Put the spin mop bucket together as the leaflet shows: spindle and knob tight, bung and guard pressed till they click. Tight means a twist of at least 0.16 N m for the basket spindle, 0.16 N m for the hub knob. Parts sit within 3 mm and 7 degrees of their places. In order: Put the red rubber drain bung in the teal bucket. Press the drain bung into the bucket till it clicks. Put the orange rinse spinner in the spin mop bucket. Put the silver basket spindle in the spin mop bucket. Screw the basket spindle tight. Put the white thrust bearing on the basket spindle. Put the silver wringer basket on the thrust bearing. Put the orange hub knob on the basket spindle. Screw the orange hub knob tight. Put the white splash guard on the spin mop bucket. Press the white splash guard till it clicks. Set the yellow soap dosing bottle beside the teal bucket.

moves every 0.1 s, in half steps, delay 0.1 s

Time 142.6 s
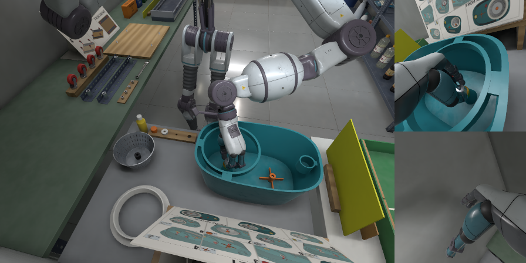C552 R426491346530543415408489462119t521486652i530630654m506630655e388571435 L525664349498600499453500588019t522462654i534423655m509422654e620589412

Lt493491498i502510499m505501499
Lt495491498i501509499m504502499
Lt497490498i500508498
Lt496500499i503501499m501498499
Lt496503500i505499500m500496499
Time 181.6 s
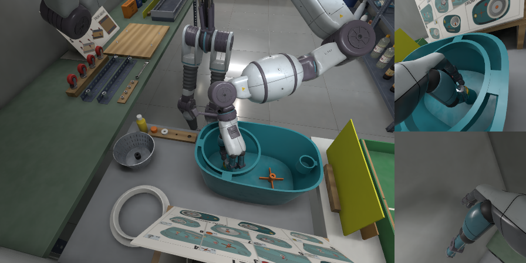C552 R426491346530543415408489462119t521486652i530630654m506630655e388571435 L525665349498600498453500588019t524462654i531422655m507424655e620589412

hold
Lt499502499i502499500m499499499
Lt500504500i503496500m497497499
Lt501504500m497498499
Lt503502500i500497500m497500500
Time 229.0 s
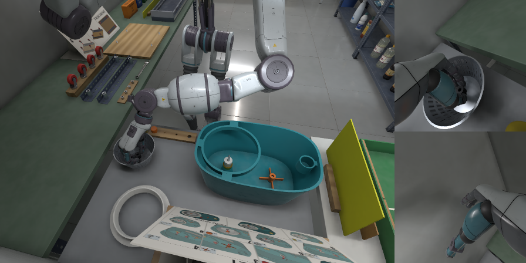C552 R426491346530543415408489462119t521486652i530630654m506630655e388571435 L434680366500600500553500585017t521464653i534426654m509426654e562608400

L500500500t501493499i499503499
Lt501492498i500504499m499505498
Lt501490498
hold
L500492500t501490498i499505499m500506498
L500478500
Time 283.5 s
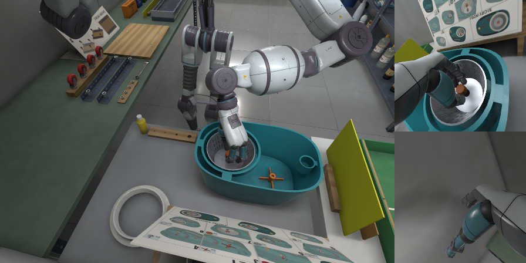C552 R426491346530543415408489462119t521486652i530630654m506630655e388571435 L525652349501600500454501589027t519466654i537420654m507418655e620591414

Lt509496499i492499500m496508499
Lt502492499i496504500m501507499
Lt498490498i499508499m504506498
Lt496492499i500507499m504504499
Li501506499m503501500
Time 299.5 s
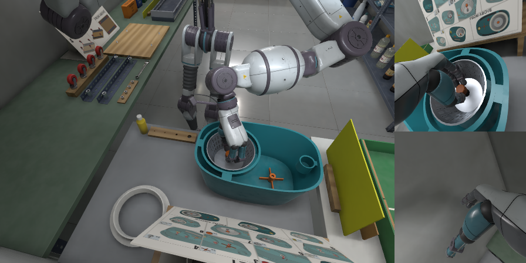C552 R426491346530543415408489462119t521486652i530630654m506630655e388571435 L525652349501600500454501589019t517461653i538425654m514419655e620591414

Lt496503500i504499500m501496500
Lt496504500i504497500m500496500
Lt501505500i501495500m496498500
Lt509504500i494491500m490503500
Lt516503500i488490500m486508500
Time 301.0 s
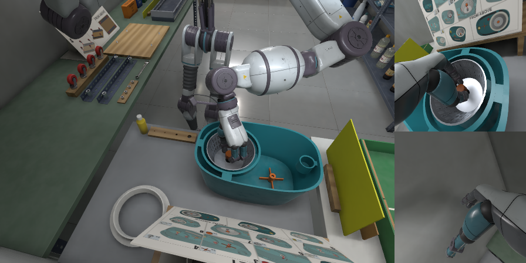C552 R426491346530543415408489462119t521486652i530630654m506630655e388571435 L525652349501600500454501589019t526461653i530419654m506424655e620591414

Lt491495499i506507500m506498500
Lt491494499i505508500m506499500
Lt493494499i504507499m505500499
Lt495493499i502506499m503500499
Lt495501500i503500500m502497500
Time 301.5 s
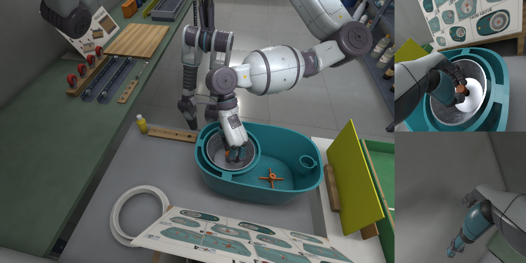C552 R426491346530543415408489462119t521486652i530630654m506630655e388571435 L525652349501600500453501588018t515461653i539426654m515419655e620591414

Lt496504500i505498500m500494500
Lt499505500i503496500m498496500
Lt506505500i497493500m493500500
Lt514503500i490491500m488506500
Lt518501500i486491500m487510500
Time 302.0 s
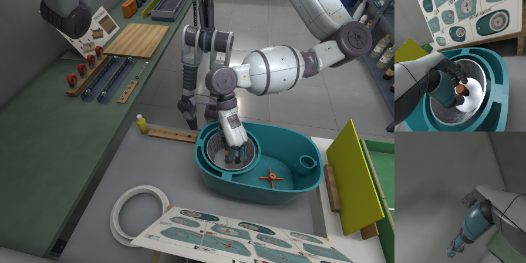C552 R426491346530543415408489462119t521486652i530630654m506630655e388571435 L525652349501600500454501589028t518466653i538419654m508416655e620591414

Lt514498500i488495500m492510500
Lt507496499i493500499m497508499
Lt501493499i497505499m502506499
Lt498492499i499507500m504505499
Lt497494499m503502500
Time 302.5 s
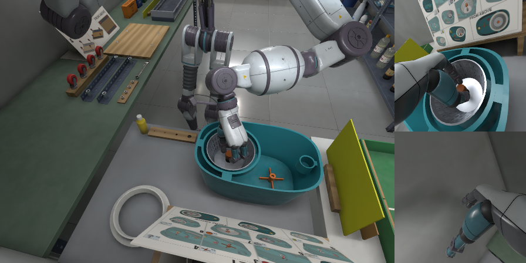C552 R426491346530543415408489462119t521486652i530630654m506630655e388571435 L525652349501600500454501589019t531462653i526417654m502428654e620591414

Lt497497500i501504500m502500500
Lt495497499i503504499m502499499
Lt493497499i505505499m504497499
Lt491497499i506505499m505496499
Lt489496499i506507499m506496500
Lt490495499i506508499m507498500
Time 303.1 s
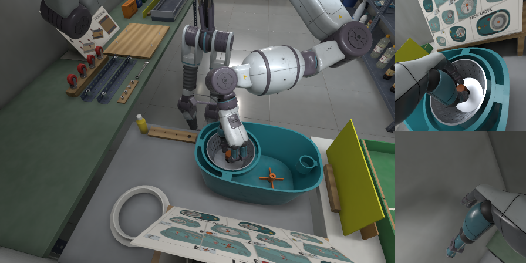C552 R426491346530543415408489462119t521486652i530630654m506630655e388571435 L525652349501600500453501588019t525461653i533420654m508423654e620591414

Lt491494499i504508499m506499500
Lt494493499i503507499m504499500
Lt497495499i501504499
Lt497500500i503501500m501497500
Lt496504500i504498500m500495500
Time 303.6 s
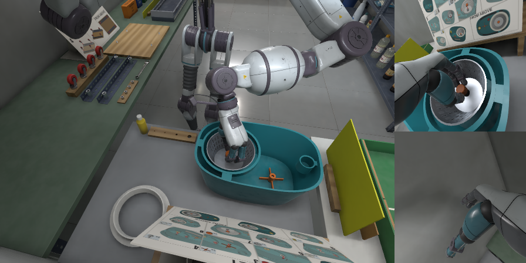C552 R426491346530543415408489462119t521486652i530630654m506630655e388571435 L525652349501600500453501588018t515461653i540426654m515419655e620591414

Li504497500
Lt501505500i500495500m497498500
Lt505504500i497494500m494501500
Lt509503500i494494500m492503500
Lt501500500i500499500m500501500
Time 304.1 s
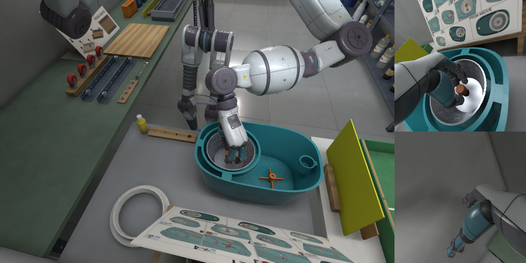C552 R426491346530543415408489462119t521486652i530630654m506630655e388571435 L525652349501600500454501589028t515466653i541420654m511415655e620591414

Lt500501500i499499500m502499500
Lt503502500i495496501m501498500
Lt505503500
hold
Lt501495500i498504500m499504500
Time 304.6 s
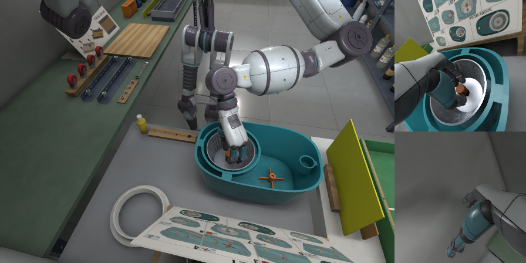C552 R426491346530543415408489462119t521486652i530630654m506630655e388571435 L525652349501600500454501589034t521469653i535415655m510415655e620591414

Lt500493500i499506500m499506500
Lt500494500i500506500m500506500
Lt500495500i500506500m500506500
Lt500495500i500501500m500506500
Lt500497499i500503499m500502499
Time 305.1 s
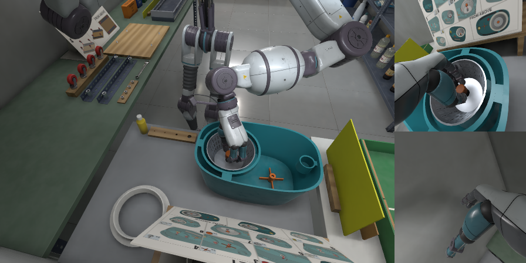C552 R426491346530543415408489462119t521486652i530630654m506630655e388571435 L525652349501600500454501589021t521463654i534421655m509422656e620591414

Lt502485495i499508497m499507496
Lt503476491i498513496m499511494
hold
Lt502477492i498513496m500511495
Lt502477492m500512495
Lt502476492i498514496
Lt502475491i497514495
Lt503470488i497517494m499515494
L500504500t503468488
L500508500
L500510500
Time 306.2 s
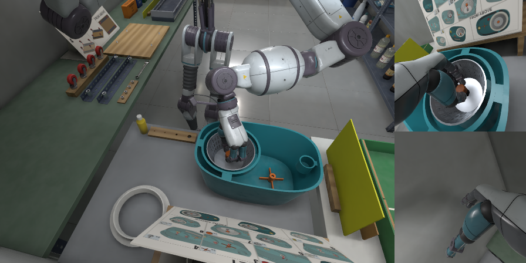C552 R426491346530543415408489462119t521486652i530630654m506630655e388571435 L525652349501600500453501588017t521460653i534423654m509423654e620591414

L500512500500502500500
L500512500500510500500
L500512500500520500500
L500512500502524500500
L500512500502524502500
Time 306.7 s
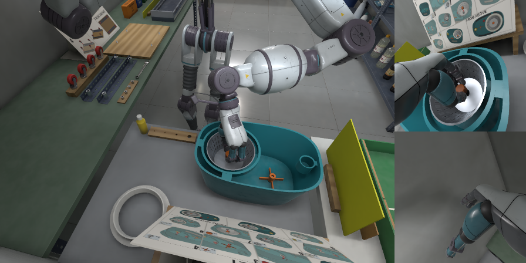C552 R426491346530543415408489462119t521486652i530630654m506630655e388571436 L525652349501600499464501593017t522460653i534423654m509424654e622589415

L500510500502524502500
L500512500500524500500
L500512498500524500500
L500510500502524502500
L500510500502524502500
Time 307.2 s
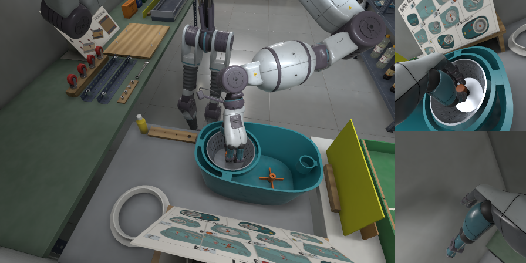C552 R426491346530543415408489462119t521486652i530630654m506630655e388571436 L525652349501600499481501598017t524461653i534423654m508425654e627585416

L500510498500524500500
L498512500500518500500
L498512500500512500500t498468487i497517494m500511495
L498512500502510502500
L498512498502510502500
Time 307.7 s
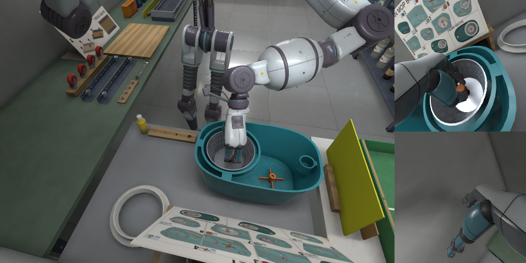C552 R426491346530543415408489462119t521486652i530630654m506630655e388571435 L526652349501600499497501600016t526460653i534422655m508425654e631580417

L498512498500508500500
L498512500500508500500
Lt496468487
hold
hold
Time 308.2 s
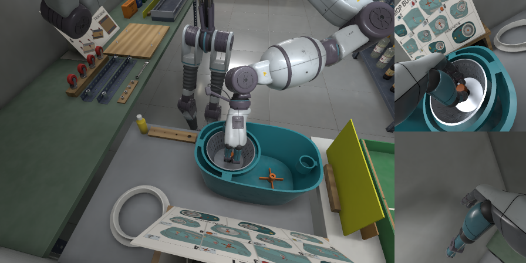C552 R426491346530543415408489462119t521486652i530630654m506630655e388571435 L526652349501600499501501600016t525460653i534422655m508425654e632579417

L500502498500500500500
Lt495469487i497518494
hold
hold
Lt494469487
L500500500500500500500
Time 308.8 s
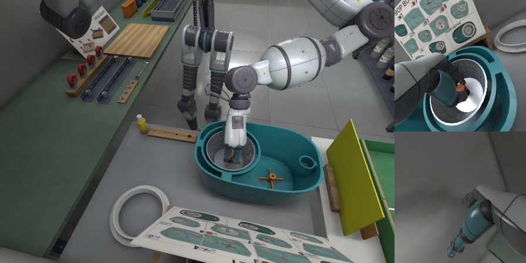C552 R426491346530543415408489462119t521486652i530630654m506630655e388570435 L526652349501600499501501600016t525460653i534422655m508425654e632579417

hold
hold
hold
L500500500500500500500t493469488
hold
hold
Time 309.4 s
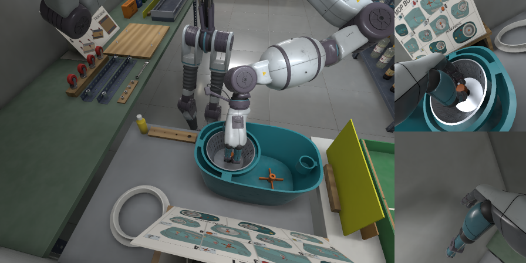C552 R426491346530543415408489462119t521486652i530630654m506630655e388570435 L525652349501600499499501600016t523460653i534422655m508425654e632579417

hold
Lt496476491i498514495m500509496
Lt499492498i499505499m500503499
Lt501500500i500499500m500499500
Lt500501500
Li500499500m500499500
Lt499500500m500499500
Lt499502500i500497500m500497500
Lt499506500i499493500m500492500
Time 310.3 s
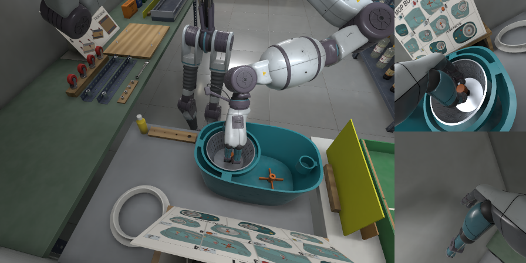C552 R426491346530543415408489462119t521486652i530630654m506630655e388571435 L525652349501600499500501600021t523463653i535420655m508423655e632579417

Lt499508499i499494499m500491499
Lt499505500i499498500m501495500
Lt499501500i500501500
hold
Lt500499500m500501500
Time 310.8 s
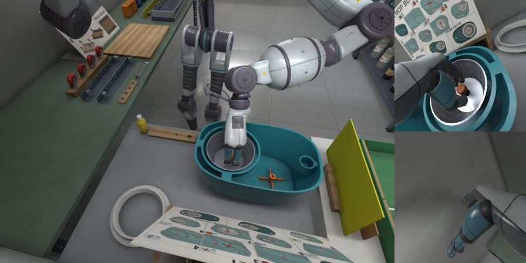C552 R426491346530543415408489462119t521486652i530630654m506630655e388571435 L525652349501600499500501600033t521469653i534415655m509415654e632579417

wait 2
L500476500500502500500
L498448500498500500500
L491422498492496500500
L479414498485494499500
L453422492483494498500e463516469
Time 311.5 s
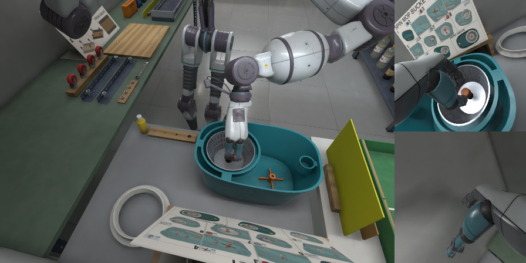C552 R427491346530543415408489462119t521486652i530630654m506630655e388571435 L524640348501600494498506600033t521469653i534415655m509415654e632577416

L425442486485494497500e433538457
L405468478489496498500e409556450
L396488471494496499500e398560453
L394500474496498499500e392556456
L394496474494498499500e393546460
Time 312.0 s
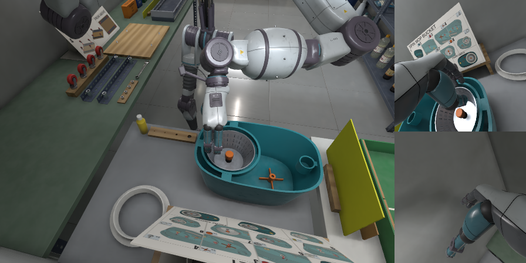C552 R426491345530544415408489462119t521486652i530630654m506630655e388571435 L503630343502599485494515599033t521469653i534415655m509415654e610589404

L394500476494498499500e394538464
L394502476494498499500e392532466
L394500474492498500500e395526470
L396504473e396522473
L398508475494498501500e397518479
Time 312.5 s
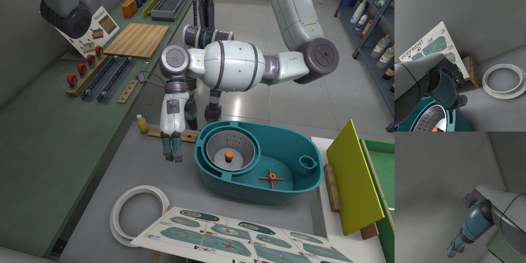C552 R426491346530543415408489462119t521486652i530630654m506630655e388571435 L475629336503598480492520598033t521469653i534415655m509415654e581597395

L400512475492498500500e401514485
L406530480490498500500e407516494
L416546481490498500500e416520502
L431566484488498501500e433524510
L448578487488496501500e447526518
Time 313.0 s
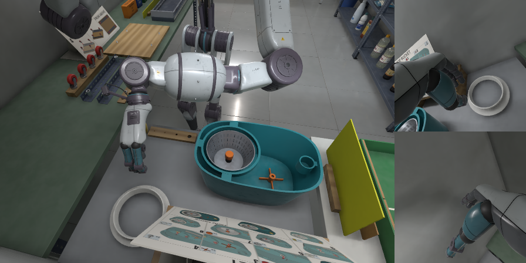C552 R426491346530543415408489462119t521486652i530630654m506630655e388571435 L450637330504596474490526596033t521469653i534415655m509415654e557602394

L468588493488496501500e462530525
L481588498488498501500e477530525
L492578502490498502500e487526523
L500560502492498502500e494520518
L502534500
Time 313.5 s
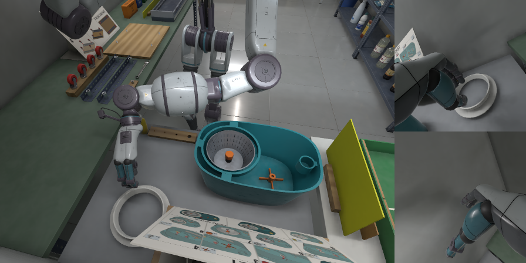C552 R426491346530543415408489462119t521486652i530630654m506630655e388571435 L443656328505594466487534593033t521469653i534415655m509415654e550607399

hold
L502502500
hold
hold
hold
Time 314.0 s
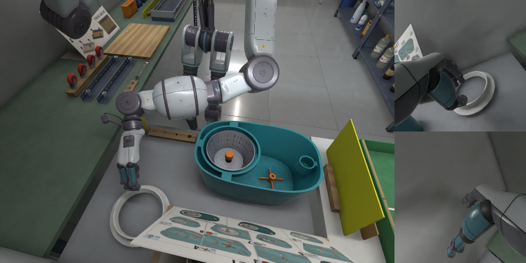C552 R426491346530543415408489462119t521486652i530630654m506630655e388571435 L444660328505593464487536592033t521469653i534415655m509415654e549609400

L500522500t500497500i500505500m500503500
L502546500t500496500i500506500m500505500
L502560502t500496500i500506500m500505500
L502556500t500496500m500505500e492510512
L500548500t500497500
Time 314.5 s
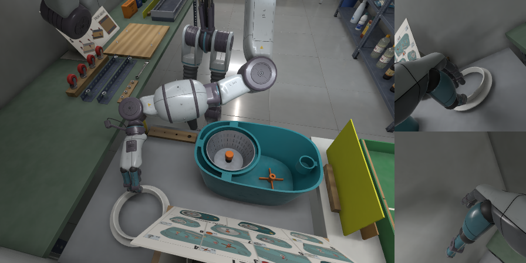C552 R426491346530543415408489462119t521486652i530630654m506630655e388571435 L444670328505593464487536592024t522465653i534421655m509420654e548612403

L500538500t500501500i500502500m500501500
L500524502t500495499i499504499m500503499
Lt500499500i499500500m500501500
Li500500499m500501500
Lt500496499i500502499m500503499
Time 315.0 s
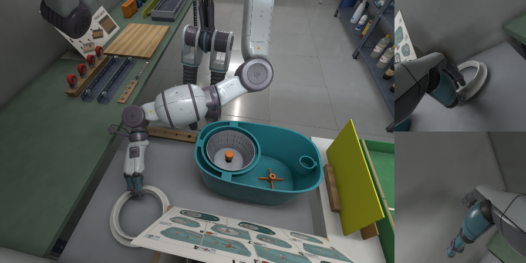C552 R426491346530543415408489462119t521486652i530630654m506630655e388571436 L444676328505593464487536592016t522460652i533424655m509424654e547613404

Lt500502501i500502500m500501500
Lt500498501i500503501m500504501
Li500503501m500503501
L500502500t500498501i500505500m500505500
Lt500496501i500506500m500506500
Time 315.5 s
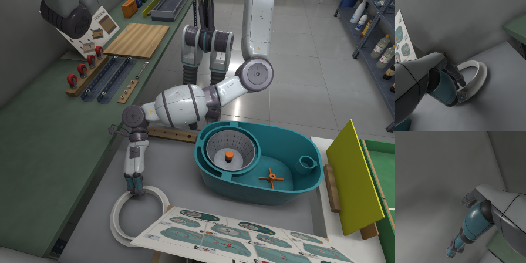C552 R426491346530543415408489462119t521486652i530630654m506630655e388571436 L444676328505593464487536592010t522458653i533428655m509428655e547613404

Lt500496500i500506500m500505500
Lt500495500i500500499m500500499
Lt500494499i500499499m500498499
Lt500491497i499506498m499506498
Lt501484494i498513497m499512496
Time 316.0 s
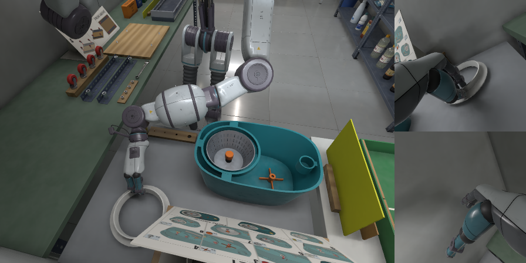C552 R426491346530543415408489462119t521486652i530630654m506630655e388571436 L444676328505593464487536592002t522452653i534430655m509429654e547613404

Lt502477490i497517494m498516493
Lt503476490i497514494
Lt503475490i497513495m499513494
hold
Lm499512494
